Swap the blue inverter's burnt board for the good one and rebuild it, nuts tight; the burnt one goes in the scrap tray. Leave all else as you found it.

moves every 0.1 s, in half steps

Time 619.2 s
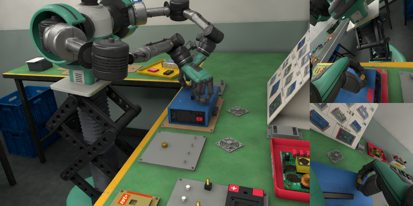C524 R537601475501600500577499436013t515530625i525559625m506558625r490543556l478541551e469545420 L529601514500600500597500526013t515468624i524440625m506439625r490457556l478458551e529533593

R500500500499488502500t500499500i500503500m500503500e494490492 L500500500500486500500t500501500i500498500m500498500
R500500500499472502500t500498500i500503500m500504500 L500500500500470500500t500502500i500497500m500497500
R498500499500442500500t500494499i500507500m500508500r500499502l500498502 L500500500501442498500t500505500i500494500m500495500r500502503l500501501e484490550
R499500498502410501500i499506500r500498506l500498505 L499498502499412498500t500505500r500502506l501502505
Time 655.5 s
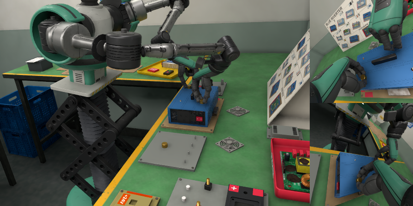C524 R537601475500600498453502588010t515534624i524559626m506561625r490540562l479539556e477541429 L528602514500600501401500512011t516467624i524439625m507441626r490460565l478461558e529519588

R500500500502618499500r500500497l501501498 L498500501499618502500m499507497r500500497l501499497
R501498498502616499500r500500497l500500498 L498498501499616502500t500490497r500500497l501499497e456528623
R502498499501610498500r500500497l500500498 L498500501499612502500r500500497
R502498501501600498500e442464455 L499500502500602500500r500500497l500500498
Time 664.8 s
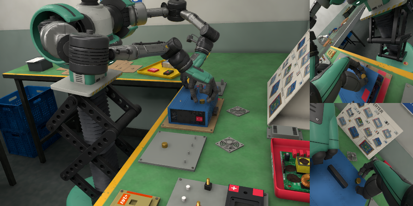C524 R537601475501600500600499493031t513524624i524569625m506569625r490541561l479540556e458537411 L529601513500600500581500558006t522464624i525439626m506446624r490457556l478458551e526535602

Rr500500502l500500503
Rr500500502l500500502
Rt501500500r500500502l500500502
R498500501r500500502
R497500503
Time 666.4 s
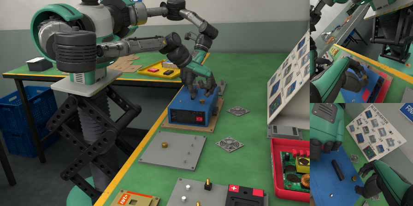C524 R534594471500600499598500518031t515524625i524570625m506570625r490540566l478539559e450534406 L529598514500600500575500566012t522467624i525436626m506443624r490457556l478458551e525533606

R439492436500460500500 L532470542501460498500t496509500i500493499m500488500r500503503l500500503
R436500429502460501500 L544484558500458500500t495508501i499495500m500489501r500502506l500501504
R437500427502460501500 L558492570500458500500t496505500
R437500427499460502500 L561498575500460500500t497502500r500500503l501502504
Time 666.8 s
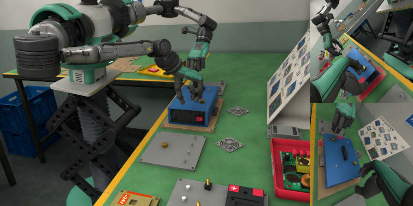C524 R522594458501600500590499544031t515524625i524570625m506570625r490540566l478539559e430534400 L537594525500600500553500585030t517475625i524430626m506431625r490460561l478459555e518532618

R435500426499460502500 L562502577500460500500r500500502
R435502426499460502500 L560506576501460498500r500500502l501501503
R435504426499460502500 L554518569501460498500m501500500r500500502
R438510429499460502500 L544532558500460500500r500500502
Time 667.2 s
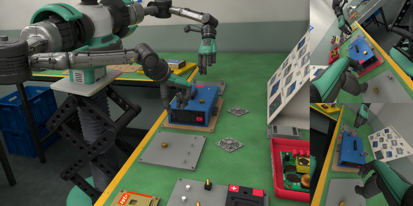C524 R509594443501600500574499567031t515524625i524570625m506570625r490540566l478539559e413535399 L550595539501600500528500596031t516476624i524430626m506430625r490460564l479461559e510534628

R445522435499460502500 L529554537502460501500r500500502l500500501e480506519
R453536446499460502500 L514566518502462501500e486508513
R470554465499458502500 L503560503501468498500e492506508
R488566484499460502500 L500544500501474498500
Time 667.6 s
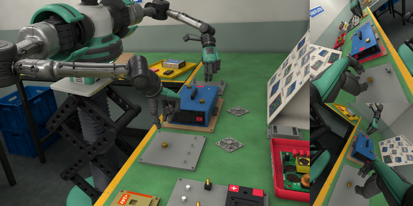C524 R500600432501600500553500585031t515524625i524570625m506570625r490540566l478539559e408536400 L553607544500600500502500600031t515476624i524430626m507430625r490460566l478461560e506535631

R497560497499466502500 L500522500501484498500
R500542500500474500500e534504497
R500522500500484500500
hold
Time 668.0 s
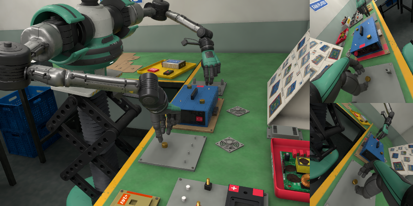C524 R500610431501600500536500593031t515524625i524570625m506570625r490540566l478539559e414538399 L553610544500600501495499600031t515476624i524430626m507430625r490460566l478461560e506536631

hold
hold
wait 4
R502500499
hold
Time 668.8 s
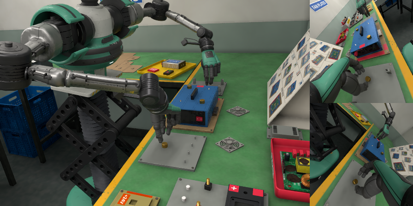C524 R500610431500600500536500593031t515524625i524570625m506570625r490540566l478539559e415538399 L553610544500600501495499600031t515476624i524430626m507430625r490460566l478461560e506536631

hold
hold
R499506502 L500508500
R499516504 L501518498
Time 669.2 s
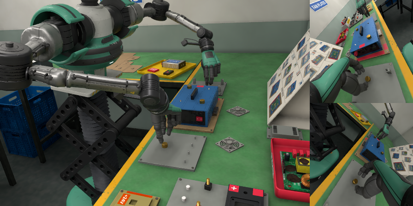C524 R500611431500600500536500593031t515524625i524570625m506570625r490540566l478539559e415538399 L553611544500600501495499600031t515476624i524430626m507430625r490460566l478461560e506536631

R499524504 L501526498
R499528502 L500528500
R499526502 L499528502
R499522502 L500522500
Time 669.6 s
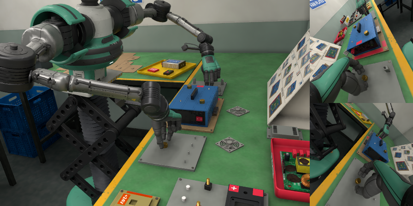C524 R500616432500600500536500593031t515524625i524570625m506570625r490540566l478539559e416539399 L554616544500600501495499600031t515476624i524430626m507430625r490460566l478461560e507537630

R500512500 L500512500
R500506500
L500500500
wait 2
Rt500506500i500495500m501495500 Lt500495500i500507499m500505500
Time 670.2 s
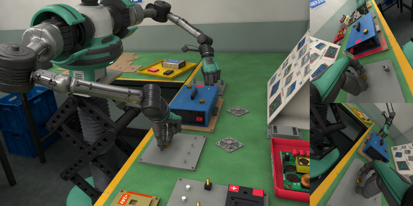C524 R500617432500600500536500593031t515524625i524570625m506570625r490540566l478539559e417539399 L554617544500600501495499600031t515476624i524430626m507430625r490460566l478461560e508537630

hold
Rt500505500i500495500m500495500 Li500506500m500505500
Rt500505500i500495500m500495500 Lt499496500i500504500m500505500
Rt500504500i500495500m500495500 Lt499496500i500505500m500505500
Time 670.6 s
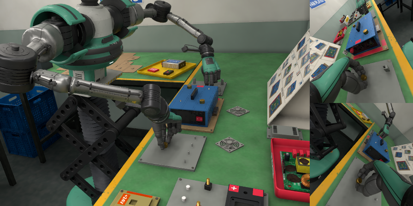C524 R500617432500600500536500593018t515530625i524563625m506563625r490540566l478539559e417539399 L554617544500600501495499600019t515471624i524437625m507437625r490460566l478461560e508537630

Rt500505500i500495500m500495500 Lt500496500i500505500m500505500
Rt500503500i500495500m500497500 Lt500496500i500505500m500505500
Rt500500499i500494500m500500499 Lt500501500i499500500m500505500
Rt500506498i499498499m500497498 Lt501494498i499503499m499502499
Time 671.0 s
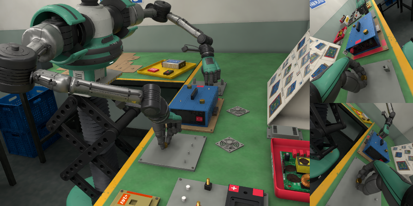C524 R500617432500600500536500593013t515531625i524558626m507561626r490540566l478539559e417539399 L554617544500600501495499600013t515470625i524441626m507442626r490460566l478461560e508537630

Rt501517495i498495498m499492497r500500498l501500499 Lt502484495i499507497m499505497r500499498l501500498
Rt502522493i498493497m499490497r500500497l501500497 Lt502480493i499509497m499506496r500500497
Rt502519494r500500497 Lt502482494m500507496r500500497l501500497
Ri498491497m500490496r500500497l501500497 Li498510496m500508496r500500497
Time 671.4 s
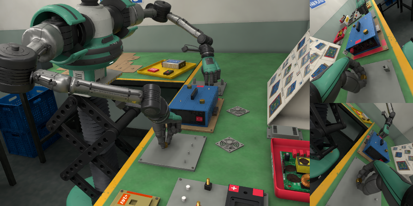C524 R500617432500600500536500593009t515535624i524558626m506560626r490540563l479540557e417539399 L554617544500600501495499600009t515466624i524442625m506442625r490460563l479461557e508537630

Rt502518493i498490496r500500497 Lr500500497l501500497
Rt502519493m500490495r500500497l500500498 Lt502482494r500500497
Rt502520493r500500497l500500498 Lr500500497l500500498
Rl500500498 Lt502481493m499509496r500499497l500500498
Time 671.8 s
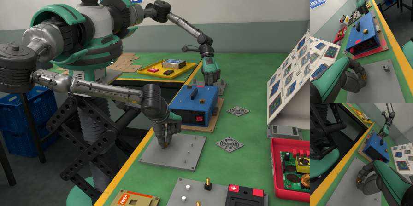C524 R500617432500600500536500593009t515534624i524558625m506559625r490540560l479540554e417539399 L554617544500600501495499600009t515466624i525442625m506442625r490460560l479461554e508538630

R500496500500498500500t503521492i498490496r500501497l500501498 L500498500500498500500i497510496l500499498
R500482500500492500500m499489495l500501498 L500490500500490500500t503480493i497511496r500499498l500499498
R500462500500482500500t503522492 L500478500498480499500
R500434500500472500500i498489496r500501499l500501499 L500468500498470499500t503479493m500510496r499499499l500499499
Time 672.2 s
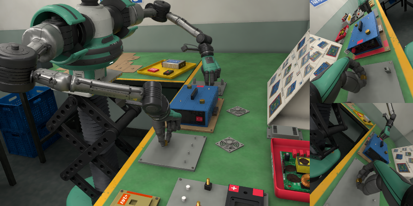C524 R500614432500600500530500595009t515535624i524558625m505559625r490541557l479541552e417539399 L554616544500600500488500599009t514466624i524442625m506442625r490459557l479460552e506537631

R501410502500466500500 L498460499500464500500t503479492i497512495m500510495
R505402518500464500500t503524490i498488495m500488494r499501499 L498450499500460500500r500499499l500499499
R514412539500462500500r499501499e541478501 L498442499500458500500t503477491i497514495m500511494r500499499
R524444571499462502500i497488495r500502499e567482504 L500440494500456500500r500499499
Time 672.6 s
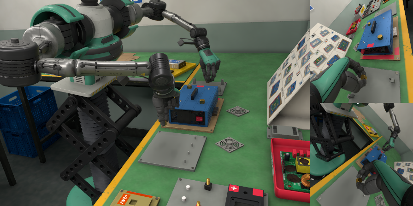C524 R501596435501600500506500600008t515535624i525557625m505559625r490542556l478541551e421536399 L553606544500600500462500593009t514466624i523442625m506442625r490458556l478459551e501535635

R534476594499462502500e587488509 L498440483500458500500
R539500608499462502500e597498516 L497448474500458500500
R541500609500464500500e601500525 L495452464498458499500
R541500609500464500500e603502534 L491470450498458499500
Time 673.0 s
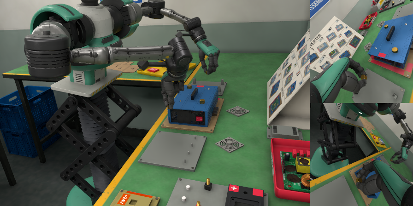C524 R508594456500600499480501598008t515535624i524558625m505559625r490543556l478542551e440534402 L553596539500600500437500578009t514466624i523442626m507442625r490457556l478458551e502534634

R539500608501464498500e602502542 L488488437500458500500
R538500604501462498500e600502550 L488498430500458500500
R534500594500464500500e591502554 L490500429498458499500e565484429
R527504569502470501500e570504548 L490500431498458499500
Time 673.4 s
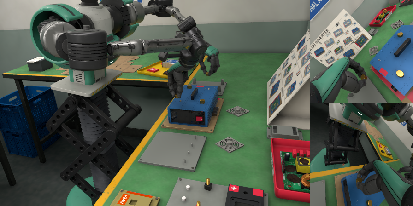C524 R515594476500600499455501590008t515535624i524558625m505559625r490543556l478542551e460534412 L551594526500600500418500557009t514466624i523442626m507442625r490457556l478458551e513531624

R515510543502476501500 L489500433500458500500
R505508518501486498500 L487498432500458500500
R500504506 L488500437500458500500
L489502447498458499500
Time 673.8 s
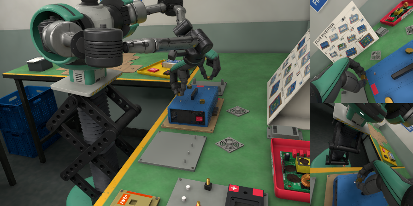C524 R517595482501600499446501584008t515535624i524558625m505559625r490543556l478542551e467535417 L549594513500600501405500531009t514466624i523442626m507442625r490457556l478458551e525529606

L493504459499458498500
L496506470501464498500
L496506478500472500500
L497504489500484500500
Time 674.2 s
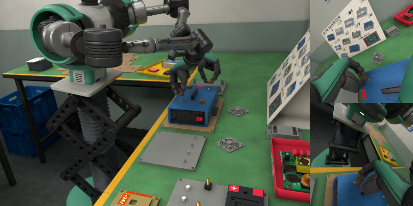C524 R518595482501600500446501584008t515535624i524558625m505559625r490543556l478542551e467535417 L548595506501600500400501506009t514466624i523442626m507442625r490457556l478458551e529530592

hold
hold
Rt502523491i497487495
hold
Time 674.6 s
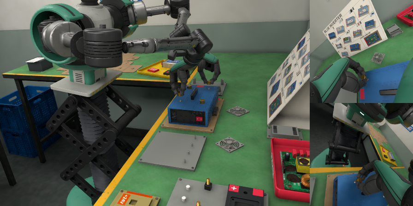C524 R517595482501600500446501584008t515535624i524558625m505559625r490543556l478542551e466535417 L547596506501600500400501503009t514466624i523442626m507442625r490457556l478458551e530530591

R500504500 L500504500
R501512498 L502514501e501498498
R501520498 L502520501
R502520499 L502518501
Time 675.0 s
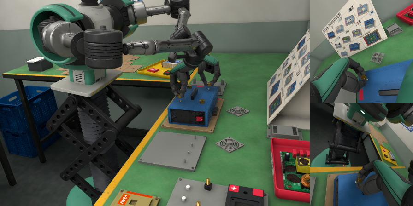C524 R518598482501600500446501584008t514535624i524558625m505559625r490543556l478542551e467536417 L548598506501600500400501503009t514466624i523442626m507442625r490457556l478458551e530530591

R502516501 L499516502
R500512500 L500512500
L498508499
R500502500
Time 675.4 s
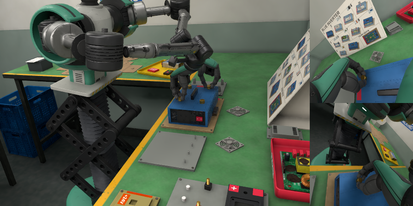C524 R518600482501600500446501584008t514535624i524557625m505559625r490543556l478542551e467538417 L548601506501600500400501503009t514467624i523443625m507442624r490457556l478458551e530532590

R500500500
hold
hold
R500500500500522500500 L498502499499522502500
R500498500500548500500 L498502499499548502500
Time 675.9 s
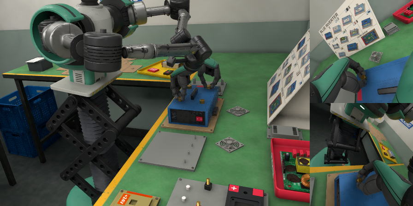C524 R518600482501600500454500589008t514535624i524557625m505559625r490543556l478542551e466538417 L548601506501600500401501512009t514467624i523443625m507442624r490457556l478458551e530532591

R500498500500580500500e445488458 L498500501501580502500e481492569
R500500500500600500500 L498502501501602502500
R500500500501606498500e431472458 L498502501501608502500t505476491m499510496e472486571
R502500499501602498500 L497502503499604502500e477476548
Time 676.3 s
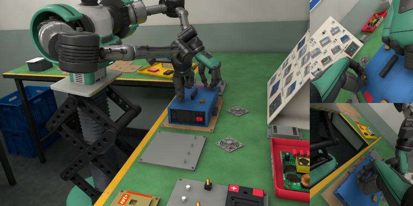C524 R518600482501600499518501598008t514535624i524558625m505559625r490543556l478542551e454535408 L547601506500600501430499571009t515466624i523442626m506442625r490457556l478458551e525530605

R502498499501592498500e459452483 L499502502499594502500
R502498499500582500500 L499502502500582500500
R502500499500576500500e488452499 L501502502500576500500
R501500498500574500500 L501500502500574500500
